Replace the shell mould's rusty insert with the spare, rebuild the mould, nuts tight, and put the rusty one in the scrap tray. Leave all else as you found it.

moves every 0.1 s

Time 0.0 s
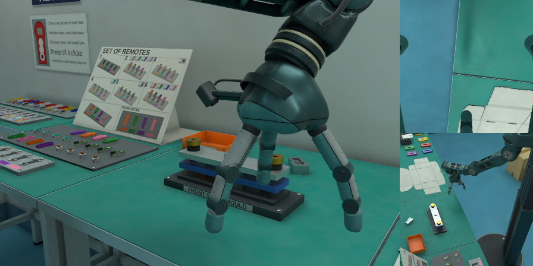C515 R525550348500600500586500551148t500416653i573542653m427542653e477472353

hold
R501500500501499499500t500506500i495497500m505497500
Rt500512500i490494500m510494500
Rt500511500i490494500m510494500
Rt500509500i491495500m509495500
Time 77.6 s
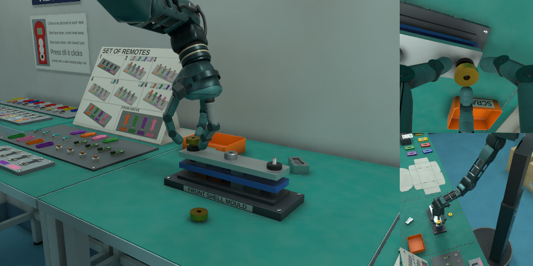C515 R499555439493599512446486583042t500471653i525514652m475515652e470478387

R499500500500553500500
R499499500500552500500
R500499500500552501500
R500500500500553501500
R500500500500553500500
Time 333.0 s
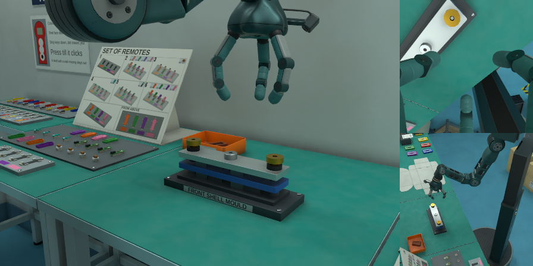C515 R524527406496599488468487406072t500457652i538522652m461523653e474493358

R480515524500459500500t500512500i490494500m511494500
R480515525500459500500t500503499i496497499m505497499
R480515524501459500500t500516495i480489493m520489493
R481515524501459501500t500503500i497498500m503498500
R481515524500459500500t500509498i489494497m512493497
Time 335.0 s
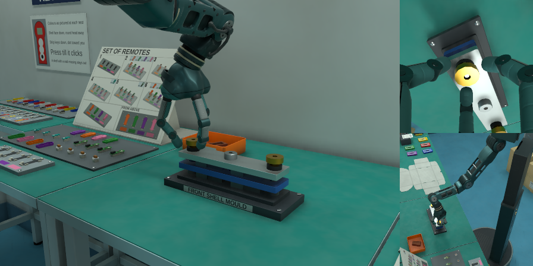C515 R499556439513599500599487498043t500470652i526515652m474515652e477481383

R500500500500503500500t500503499i496498499m504498499
R500500500500503500500t500515494i481489491m519489491
R500500500500504500500t500503500i498499500m502499500
R500500500500506500500i503502502m498501502
R499499499500514500500t500506498i489494496m510494496
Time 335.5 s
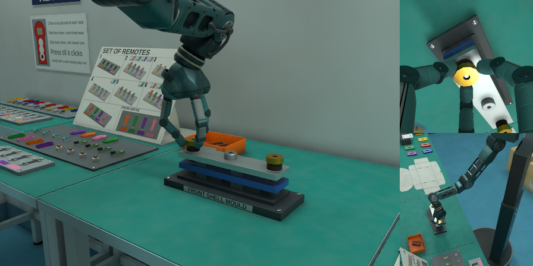C515 R499556439513599499599487489030t500477652i521512652m480512652e476482383

R500500499500523500500t500521489i472484482m527484482
R500500500500528500500t500533478i459476465m540477465
R500500501500528500500i461477467m539478467
R500499501501528500500t500531480
R501499501501527499500m536479469
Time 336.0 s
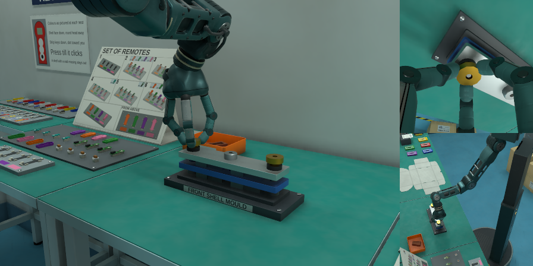C515 R498556439510599493582488444022t500483649i520512651m484509650e474486378

R502499501500527500500t500528483i460476466
R503499501500527500500
R504499500500528500500
R502500497500528500500t500526484i460477465m540478466
R500500496500528500500
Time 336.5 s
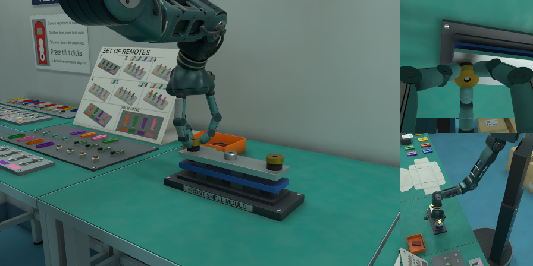C515 R500556440506599489549488414024t500483649i516509651m479512652e472488374

R499501495499529500500i463479468m543476464
R499501497500529499500t500528482i463479467m543476461
R500502498499528499500i461479466m540478464
R502502498499527500500i460478465m538479466
R503501498499528500500t500527483m537480468
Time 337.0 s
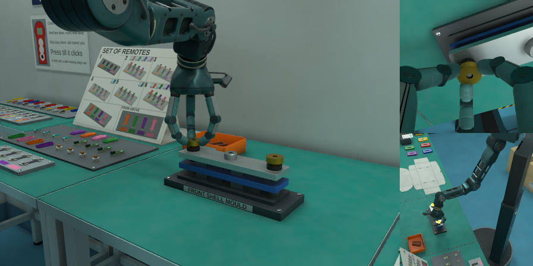C515 R499556440500599488503488401023t500483649i519511651m483510650e468490372

R503501497499528499500
R500501497499526500500t500526484i460478465m540478466
R497501497500517500500i462480467m542477464
Ri464481469m543476464
R496502498499504500500i464481468m544476463
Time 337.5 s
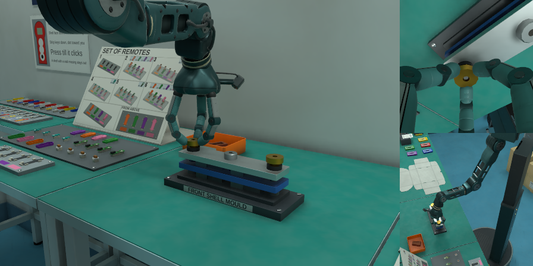C515 R501556439497599489477488403023t500482649i516509650m479512652e467491371

Ri463481469m543476464
R496502499i463481469
Rt500521488i470485478m535481475
R496502499t500507497i489494494m514493494
Rt500499500i500500501m500500501
Rt500499500i501500500m499501500
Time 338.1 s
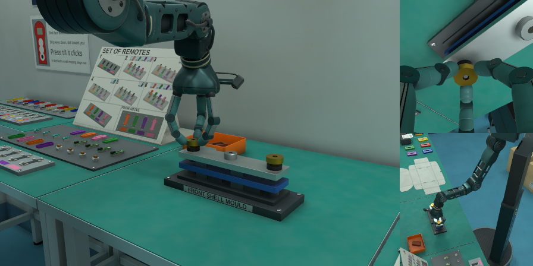C515 R500556439496599489475488404027t500479650i518510652m479512652e467491371

Rt500499500m498501500
Rt500499500i500500499m498501500
Rt500494500i505503499m495503500
Rt500485501i512507500m490506500
Rt500479502i520511500m486508500
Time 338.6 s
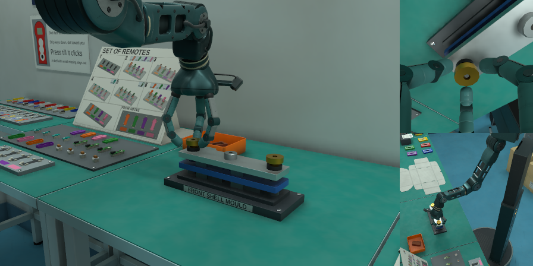C515 R499556439496599488474487404046t500469651i526515651m472516652e467491371

Rt500479502i519511501m484509500
Rt500481501i517510501m484509500
Rt500483501i514508501m485509500
Rt500489500
hold
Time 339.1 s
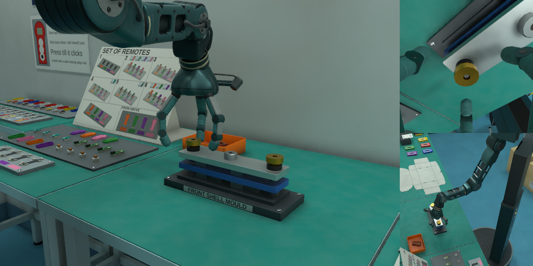C515 R499556439496599488474487404096t500443653i548528653m452528653e467491371

hold
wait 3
R500498499
R499489499
R499479498
R496472495
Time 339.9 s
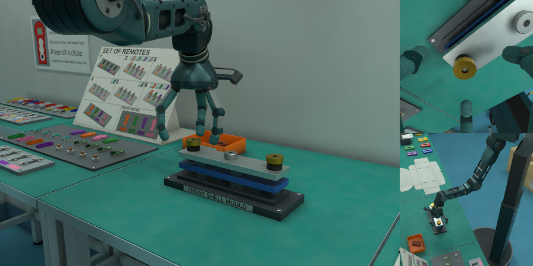C515 R499553439496599488474487404100t500441652i550529653m450529652e466491370

R493469490
R488467485
R486466481
R486471481
R489478486
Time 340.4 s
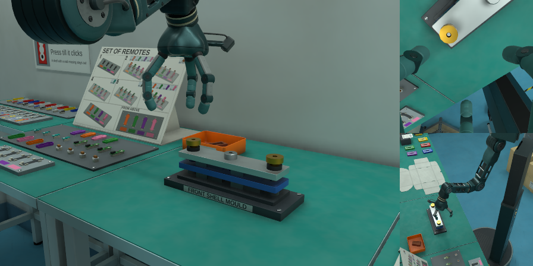C515 R494536432496599489474488404100t500441652i550529653m450529652e463494364

R494488493
hold
hold
hold
hold
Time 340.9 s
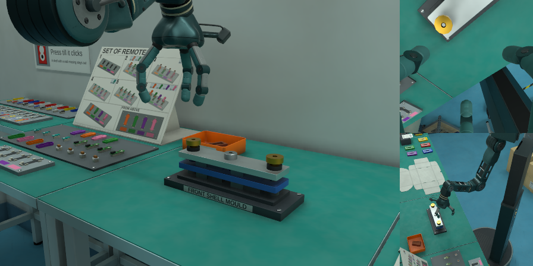C515 R492532429496599488474487404100t500441652i550529653m450529652e462495363

hold
hold
hold
hold
hold
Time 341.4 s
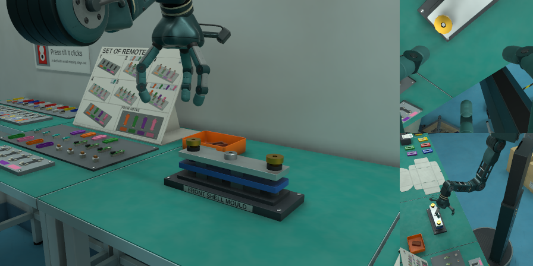C515 R492532429496599488474487404100t500441652i550529653m450529652e462495363

hold
hold
hold
hold
hold
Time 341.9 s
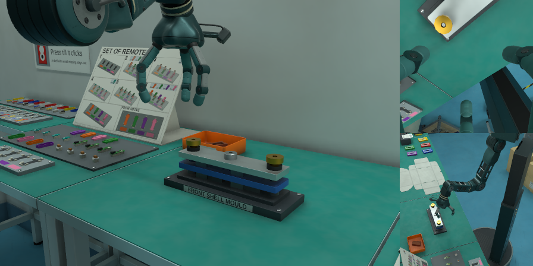C515 R492532429496599488474487404100t500441652i550529653m450529652e462495363

done
